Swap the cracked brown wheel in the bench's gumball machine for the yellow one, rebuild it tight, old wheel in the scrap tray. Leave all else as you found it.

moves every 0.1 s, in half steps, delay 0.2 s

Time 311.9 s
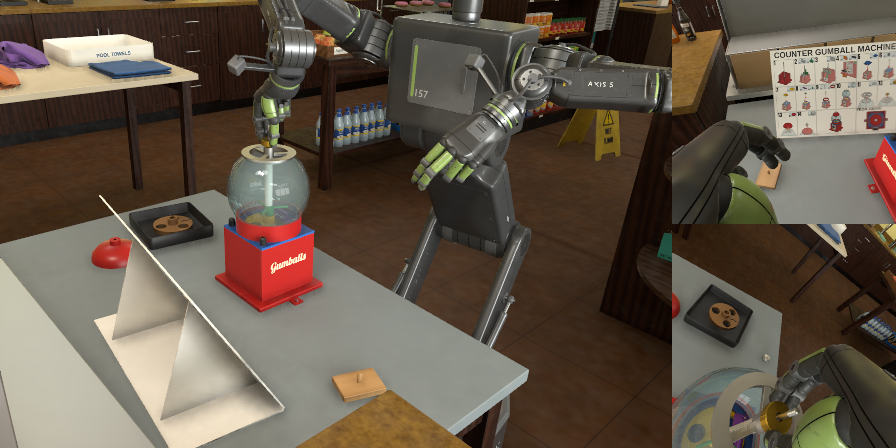C525 R473595551501600502456499590021t514527624i524563625m506563625r490543556l478541551e469521597 L549597511460586530560500580070t515495625i524411625m506411625r490459566l479461560e659552503

R501500504498438501500
R501498504497408500500e492480536
R502498503497392500500r500500501l500500501
R502498503496388498500t501501500i500501500m500501500r500498504
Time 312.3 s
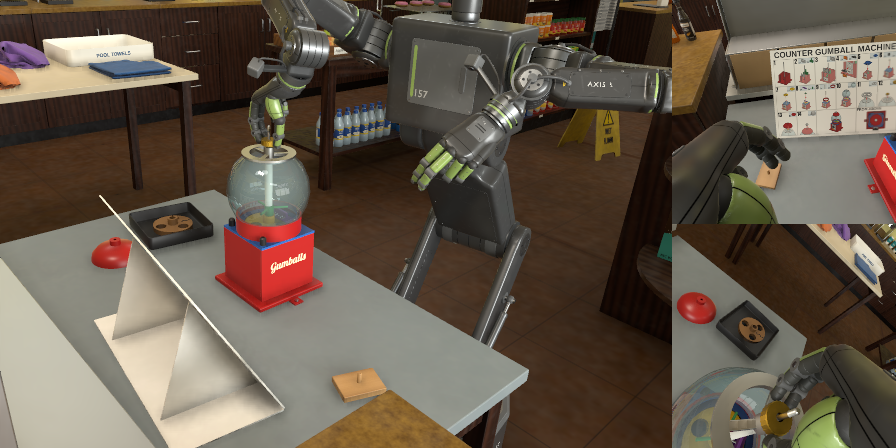C525 R473596552500600502427499568030t513523624i525568625m506568625r490543556l478541551e468520599 L549597511460586530560500580070t515495625i524411625m506411625r490459566l479461560e659552503

R502498503496386498500i499501500r500499504l501498505e468502584
R501500504497386500500t502501500r500498507l500499503
R502500503497386500500r500499505e450550607
R501498502497388500500r500499504l500500502
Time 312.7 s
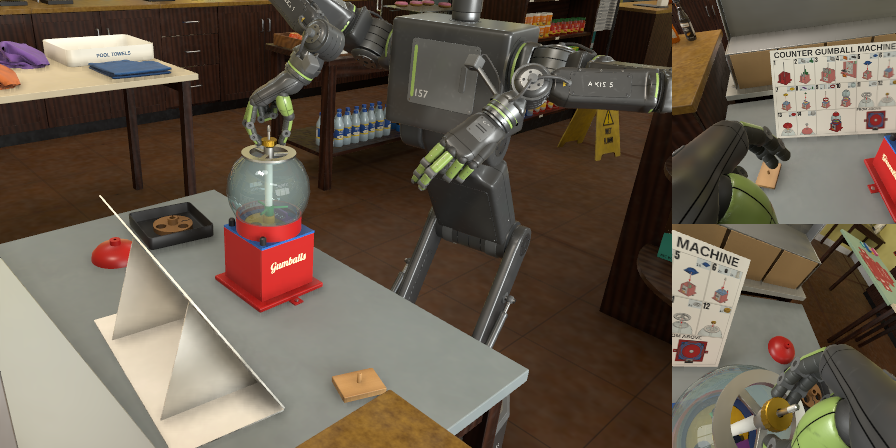C525 R473595552500600500400500490031t514523624i524569625m506569625r490541559l479540554e463518614 L549597511460586530560500580070t515495625i524411625m506411625r490459566l479461560e659552503

R501498502497394500500i500499500
R502498503497402500500m501500500
R503496500497408500500l500500501e492540576
R502496499497418500500m501499500
